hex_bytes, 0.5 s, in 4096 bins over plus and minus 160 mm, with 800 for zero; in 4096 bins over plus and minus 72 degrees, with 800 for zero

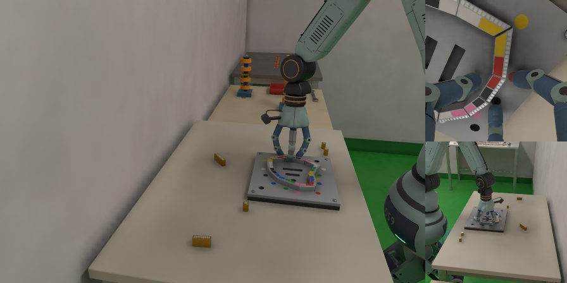R 229 445 922, -1 100 -9, 18 9 98, 40, tips 0 -27 147, 26 14 148, -25 14 148. Base. Camera 484, 0 40 92, 100 0 0

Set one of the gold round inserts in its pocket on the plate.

530A506B07BE805875D5C8008517F277D7CB7E98897C97E9800800800
